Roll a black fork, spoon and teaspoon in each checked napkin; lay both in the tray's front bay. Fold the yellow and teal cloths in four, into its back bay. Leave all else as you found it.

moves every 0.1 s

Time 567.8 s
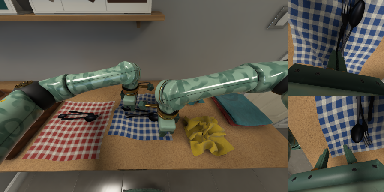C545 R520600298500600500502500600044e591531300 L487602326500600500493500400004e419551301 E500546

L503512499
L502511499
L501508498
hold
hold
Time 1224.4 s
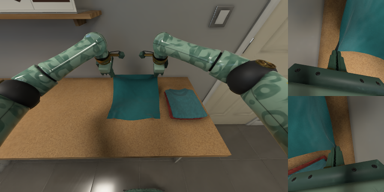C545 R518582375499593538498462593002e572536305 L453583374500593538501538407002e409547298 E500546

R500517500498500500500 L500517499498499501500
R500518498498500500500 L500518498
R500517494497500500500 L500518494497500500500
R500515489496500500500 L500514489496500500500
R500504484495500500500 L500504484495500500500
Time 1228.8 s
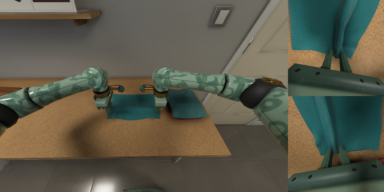C545 R519609330499600500499500600022e585547301 L453609329500600501502501400022e394556287 E500546

R500501496500500500506 L500501497500500500505
R500501496 L500500496
R500500496500500500505 L500501496500500500506
R500500496 L500501496
R501501497500500500506 L500500496499500500506
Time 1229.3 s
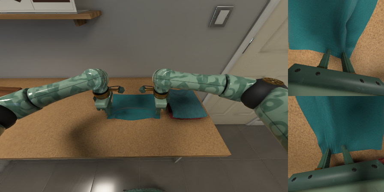C545 R519609329499600500499500600033e586547301 L453609328500600501502501400033e394556287 E500546

R501500496 L500500495
R500500496500500500505 L500500496500500500505
R500501496 L500500496
R500500497
L500500498
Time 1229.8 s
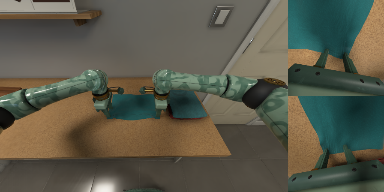C545 R519609328499600501499499600044e587547301 L453609326500600500502500400044e393556286 E500546

hold
R500501499
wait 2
R500490499500501499503 L500490499500502500503
R500480499499502499505 L500481499500504500505
R500478499500504500500 L500478500500505501500
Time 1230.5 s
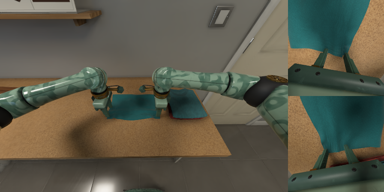C545 R519606327500600500499500600049e587544301 L453606326500600500500500400049e393553286 E500546

R499483499500506500500 L501483501499506501500
R499487499500509500500 L501488503499509500500
R498490498500512500500 L502490505500512500500
R497491497501514500500 L503491508500514500500
R496492496501514501504 L505492510500514500504
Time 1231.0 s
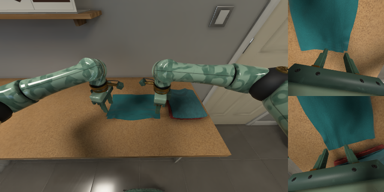C545 R518599327500600501518499598049e586538302 L454599328499600500482500402049e394550289 E500546

R495492496501514501500 L505493513500514500500
R494493495501515500500 L506493515500515500500
R492493494501515500500 L507493517500516500500
R491494494501515501503 L508494518501516500503
R491495494502516501500 L509495518501516500500
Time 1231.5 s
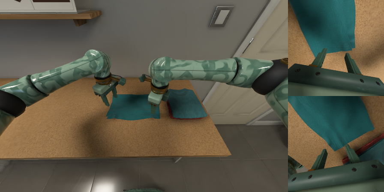C545 R515595324500600504544497590056e584533302 L457595336499600499455499411056e401550293 E500546

R491496494502516501500 L509496518500516500500
R490497494501516501500 L510497517500516500500
R490498495501517501503 L510498517501516500503
R489499496501517501500 L511499514501516500500
R489499497501516501500 L511499512501516500500
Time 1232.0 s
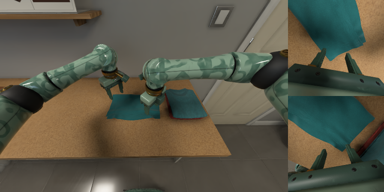C545 R509594322500600507569495572059e580529303 L462594345499600499431499427059e410551297 E500546

R489500497501516501500 L512499511501517500500
R488501497501516502500 L513501510500517500500
R486502497501516502500 L514502510500516500500
R486502497501516502503 L515502509500515500503
R485503497501515502500 L515503509501515500500
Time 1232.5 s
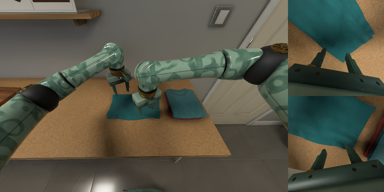C545 R503595321500600509585496552059e573526304 L468595351499600499414499448059e420553301 E500546

R485503497501515502500 L516503508501515499500
R485504498501515501500 L516504508500515500500
R485505498501514501500 L516504507500514500500
R485505498501513502500 L516505506501514500500
R485505499502513502500 L516505506501513500500
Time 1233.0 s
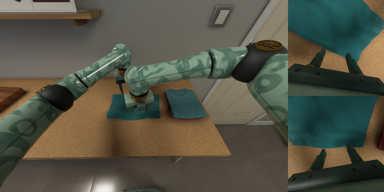C545 R495597320500599511597497525062e565525305 L478598355499600499403499476062e431555302 E500546

R485505498501512502500 L516505506501513500500
R485506498501512501503 L516506505500512500503
R486506499501511501500 L515506504500511500500
R487505499501510501500 L514505503500510500500
R492503499501506501500 L509503502501506500500
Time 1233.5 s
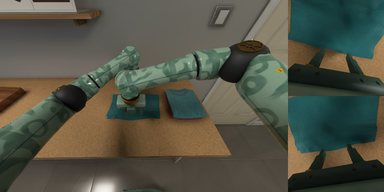C545 R487601319500599513600499504065e556525305 L486601358499600499400499497065e441555303 E500546

hold
hold
hold
hold
R500504499 L500503499500500499500
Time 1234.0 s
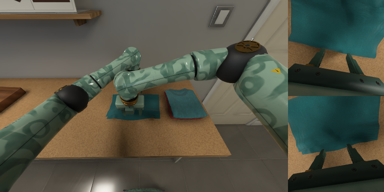C545 R487601319500599514600499502065e556525305 L486601359499600500400499499065e442556303 E500546

R500509500 L500508499
R500511500 L499510499
R500510500499500501500 L500509499
R500510499 L500509498
R500509500500501500500 L500509498
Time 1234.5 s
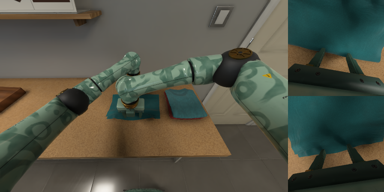C545 R487607319499599513600500502065e556529305 L486607358500600500400500499065e441559302 E500546

R500506500 L499506499
hold
L500499499500500500497
L501499499500500500496
hold
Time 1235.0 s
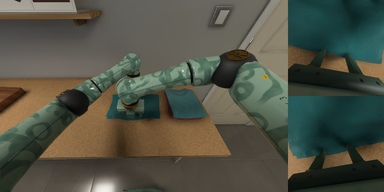C545 R487608320500599514600500501065e555530305 L486608358500600500400500499061e441559302 E500546

L500499500500500500503
hold
hold
hold
R500500499 L500500499
R500501499 L500502499
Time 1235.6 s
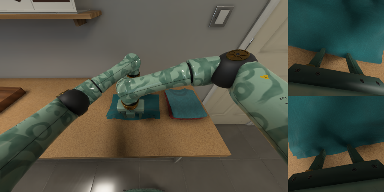C545 R487608320500599514600500501065e555530305 L486608358500600500400500499064e441559302 E500546

R500502499 L500503499
R500503500 L500503500
R500503500 L500502500
R500502500 L500502499
L500503499
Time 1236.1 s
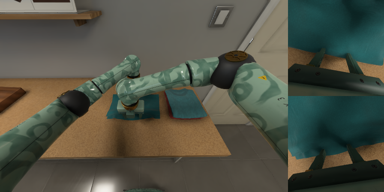C545 R487609320500599514600500501065e555531305 L486610358500600500400500499064e442560302 E500546

R500503500500500501497 L500503500
R500502500500500501494 L500504500500500500494
hold
L500503500
hold
hold
L499502500
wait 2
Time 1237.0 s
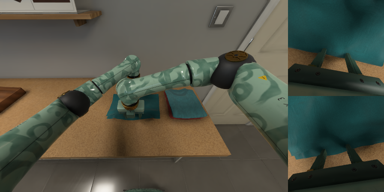C545 R487609320500599514600499501059e555531306 L486610358500600500400500499058e442560302 E500546

hold
L500503500
R499502500500500501494 L500503500500500500494
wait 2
L499502500
R499502500500500501494 L499503500500500500494
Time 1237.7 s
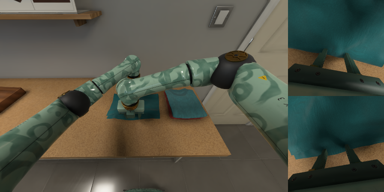C545 R487609320501599514600499501053e555531306 L486610358500600500400500499052e442560302 E500546

hold
hold
hold
R498503500500500501494 L499502500500500500494
hold
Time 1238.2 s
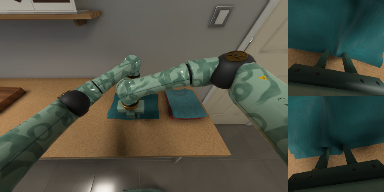C545 R487609320501599514600499502042e555531306 L486610358500600500400500499041e442560302 E500546

R499502500 L499503500
hold
R499502500500500501494 L499503500500500500494
hold
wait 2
R499502500500500501494 L500503500500500500495
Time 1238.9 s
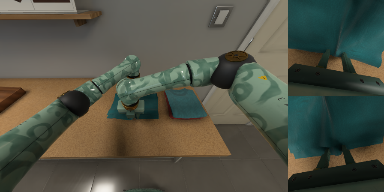C545 R487609320500599514600499502031e555531306 L486610358500600500400500499031e441560302 E500546

hold
hold
hold
R498503500500500501494 L499502500500500500494
hold
R499502500 L499503500
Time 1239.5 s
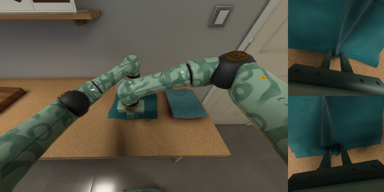C545 R487609320500599514600500502026e555531306 L486610358500600500400500499026e441560302 E500546

hold
R499502500500501501494 L500503499500500500494
hold
hold
hold
R499503500500500500494 L499503500499500500494
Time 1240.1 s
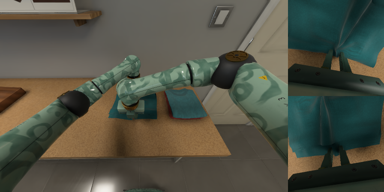C545 R487609320500599514600500501020e555531306 L486610358500600500400500499021e441560302 E500546

hold
R499502500 L499503500500500500500
hold
R499502500500500501495 L499503500500500500494
hold
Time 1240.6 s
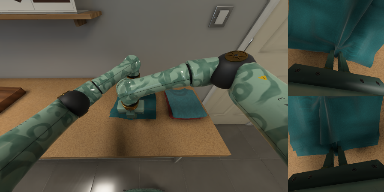C545 R487609320500599514600500501012e555531306 L486610358501600500400501499013e441560302 E500546

hold
R499503500
R499503500499500500496 L499503500500500500496
hold
R499502500500500501504 L499503500500500500504
hold
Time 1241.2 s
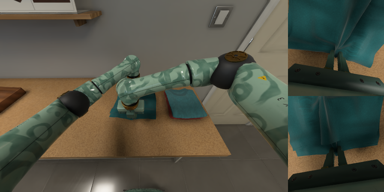C545 R487609320500599514600500501011e555531306 L486610358501600500400501499011e441561302 E500546

hold
hold
R499503500
hold
hold
R499502500
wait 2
R499498500 L500498500
R499494500 L500494500
R500490499 L499489500500500501504
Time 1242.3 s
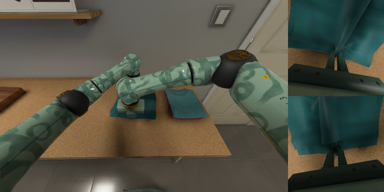C545 R487607320499599514600501501011e556530305 L486608358501600500400501499008e441560301 E500546

R500487498 L499487499500499500504
R500487499 L500486499500500500504
R500487499 L500486500500500500504
R500487499 L500485500
R500487499 L500486500500500500504
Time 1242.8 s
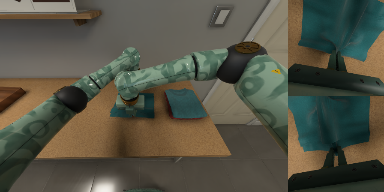C545 R487601320499599514600501501011e556526305 L486601358501600499400501499003e441556302 E500546

R500488499 L500487500
R500490499 L500489500
R500494499 L500493500
hold
hold
hold
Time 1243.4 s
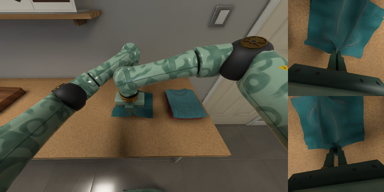C545 R487597320499599514600501501011e557523304 L486597358501600499400501499003e441554303 E500546

R501491499500499499500 L500490500501499500500
R501482498500498499500 L500482499501498500500
R501477497500497500500 L499477498501497500500
R502477497 L498478497501497500500
R503478497500497500500 L498478497501497500500
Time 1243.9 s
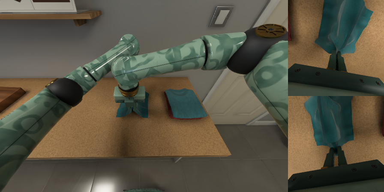C545 R487588319499599514600500505011e558518303 L486588357501600501400501495003e439550304 E500546

R503479497500496500500 L498479496500496500500
R505480496500492500500 L497479495500492500500
R507480495500488499500 L496480493500488500500
R510481493500485499500 L494480490500485500500
R512481491500484500500 L493480488500484500500
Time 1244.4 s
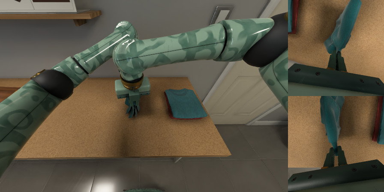C545 R491578317497599514597500524011e563513302 L484578354501600501403501476003e435543304 E500546

R515481491500484500500 L492481486500483500500
R517482491500484500500 L492482484500483500500
R517484491500484500500 L492483482500483500500
R517485492500483499500 L492485481499483500500
R516487494500483499500 L494487482499482500500
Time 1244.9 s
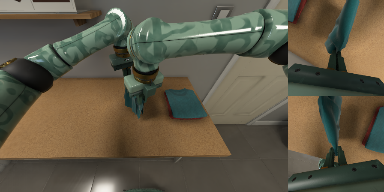C545 R499569313493599512585500552011e575511300 L480570345500600502414501449003e425534303 E500546

R514489497500483500500 L495489482499482500500
R512491498500483500500 L496490482500482500500
R511491499500483499500 L496490482500482500500
R510491499500483499500 L497491482499482499500
R510491500500483500500 L497491482499483499500
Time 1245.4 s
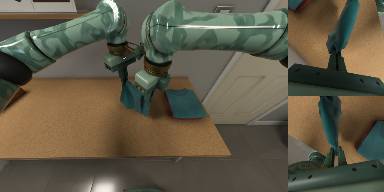C545 R505564312490599509565500576011e583513299 L478565336501600502435502424003e418526301 E500546

R510492500500483500500 L498492482500483500500
R510493500500484500500 L498492482500483500500
R508493499500484500500 L498493482499484500500
R508493499500485500500e507509500 L497494482499484500500
R508494500501485500500e505508500 L498495482500484500500
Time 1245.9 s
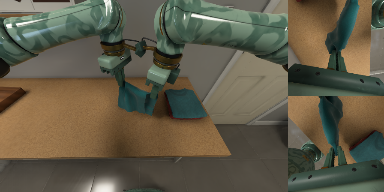C545 R510561312487599505540501592011e588517298 L477561327500600502460501408003e413519298 E500546

R507496500501485500500 L499495482500485500500
R506496500500486499500 L499495483500486500500e494491495
R506497501500487499500 L499497484500486500500e495494496
R505497501500487500500 L499498484500487500500
R505497501500487500500 L500497484500487500500
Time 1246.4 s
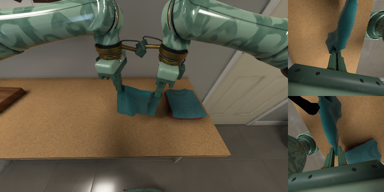C545 R513560313487599502516500599011e590520298 L477560319500600502484502401003e409515295 E500546

R504498500500488500500 L500498485499488500500
R504499501500490500500 L500499487499490500500
R502500501500494500500 L500499492500493500500
hold
hold
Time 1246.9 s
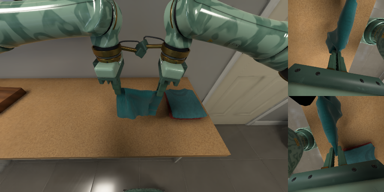C545 R514559314487599500504500600011e591522298 L477560315499600502497502400003e408512293 E500546

hold
L500500499
hold
hold
B500501500
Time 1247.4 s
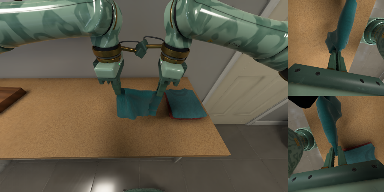C545 R514559314487599500504500600011e591522298 L477560315499600502497502400003e408512293 E500546

B500504500
B500509500
B500514500
B499519500
B499523501
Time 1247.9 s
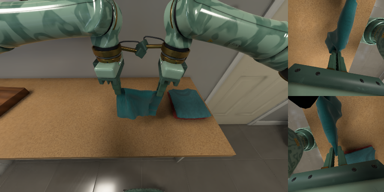C545 R514559314487599500504500600011e591522298 L477560315499600502497502400003e408512293 E500546

R500499499 B499528501
B500532500
B500536500
B499540501
B499544501
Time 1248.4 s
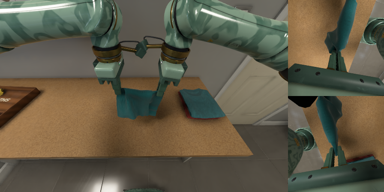C545 R514559314486599500504501600011e593522298 L477560315499600502497502400003e410512293 E500546

B499547501
B499550501
B499554501
B499557500
B499560501
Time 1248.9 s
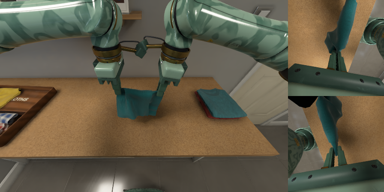C545 R514559314487599500504500600011e591522298 L477560315499600502497502400003e408512293 E500546

B498562501
B498564501
B499566501
B499567501
B499569501
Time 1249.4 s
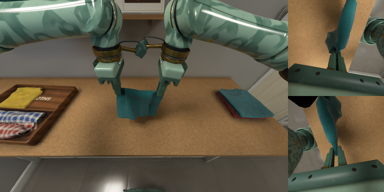C545 R514559314487599500504500600011e591522298 L477560315499600502497502400003e408512293 E500546

B498570501
B498570501
B498570501
B499570501
B499570501
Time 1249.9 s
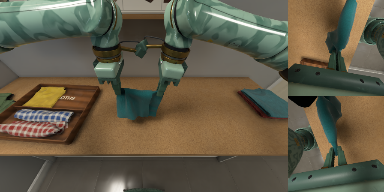C545 R514559314487599500504500600011e594522298 L477560315499600502497502400003e412512293 E500546

B499569501
B498568501
B498567501
B498565501
B499563501
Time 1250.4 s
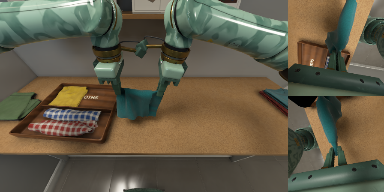C545 R514559314487599500504500600011e594522298 L477560315499600502497502400003e412512294 E500546

B499561501
B499559501
B499556501
B499553501
B499549501
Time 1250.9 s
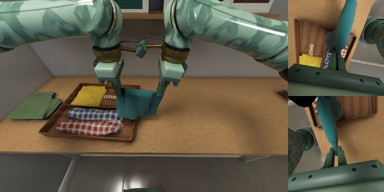C545 R514559314487599500504500600011e591522298 L477560315500600502497502400003e408512293 E500546

B499546501
B499542501
B499539501
B499534500
B499530500
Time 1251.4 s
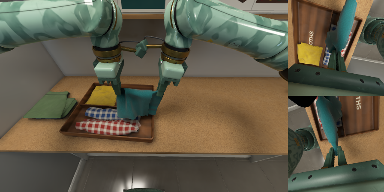C545 R514559314487599500504500600011e591522298 L477560315500600502497502400003e409512293 E500546

B500526500
B500522501
B500517501
B499512500
B500507500
